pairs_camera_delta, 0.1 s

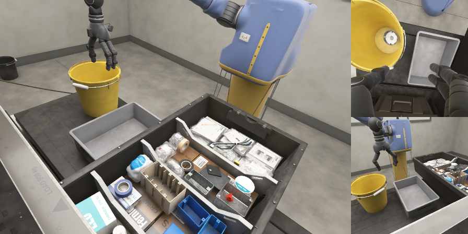R -351 -263 968, -8 82 57, 82 38 -43, 99, tips 0 -62 177, 15 60 178, -15 60 178. Camera 769, 10 -77 -62

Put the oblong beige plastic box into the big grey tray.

position x=+22 y=+25 z=-26 rotation rx=-1.5 ry=+8.1 rz=+3.3 grip=+1 thumb thumb_x=+0 thumb_y=+0 thumb_z=+0 index index_x=+0 index_y=+0 index_z=+0 middle middle_x=+0 middle_y=+0 middle_z=+0
